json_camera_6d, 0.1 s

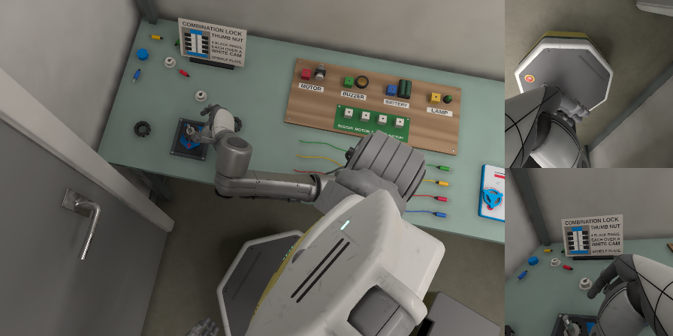R -146 -121 1116, -63 5 77, 34 -88 33, 39, tips 12 12 134, 17 88 136, 7 47 75, -11 45 66. L -134 429 1115, 63 -75 21, -12 -36 -92, 104, tips 9 10 133, 25 -112 135, 6 -113 135, -11 -113 131. Base. Camera 1920, 1 -28 -96
{"right": {"position": [-0.146, -0.121, 1.116], "rotation": [-0.699, -0.468, -0.541, 0.337, -0.882, 0.329], "gripper": 0.039, "thumb": [0.012, 0.012, 0.134], "index": [0.017, 0.088, 0.136], "middle": [0.007, 0.047, 0.075], "ring": [-0.011, 0.045, 0.066]}, "left": {"position": [-0.134, 0.429, 1.115], "rotation": [-0.770, -0.552, 0.320, -0.124, -0.363, -0.924], "gripper": 0.104, "thumb": [0.009, 0.010, 0.133], "index": [0.025, -0.112, 0.135], "middle": [0.006, -0.113, 0.135], "ring": [-0.011, -0.113, 0.131]}, "base": [0.000, 0.000, 0.000]}

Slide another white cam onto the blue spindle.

{"right": {"position": [-0.127, -0.155, 1.128], "rotation": [-0.605, -0.582, -0.543, 0.516, -0.806, 0.290], "gripper": 0.038, "thumb": [0.012, 0.014, 0.134], "index": [0.017, 0.088, 0.136], "middle": [0.007, 0.047, 0.079], "ring": [-0.011, 0.044, 0.070]}, "left": {"position": [-0.134, 0.429, 1.115], "rotation": [-0.770, -0.552, 0.321, -0.124, -0.364, -0.923], "gripper": 0.104, "thumb": [0.009, 0.010, 0.133], "index": [0.025, -0.112, 0.135], "middle": [0.007, -0.113, 0.135], "ring": [-0.011, -0.113, 0.131]}, "base": [0.000, 0.000, 0.000]}
